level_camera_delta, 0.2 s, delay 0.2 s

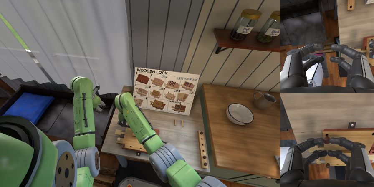R -75 757 356, 0 100 1, 98 1 -18, 11, tips 18 -14 131, 18 13 131, -18 8 129, -18 -8 129. L -266 670 424, -3 98 17, 93 9 -35, 15, tips 18 15 131, 18 -16 130, -18 -16 131, -18 16 131. Base. Camera 1651, 0 78 63, 100 0 0

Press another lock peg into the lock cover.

R501504500500500504489t500505498i499493497m500499499r500501499 L500500500500500500499t500500500i500500500m500500500r500500500 B500500500
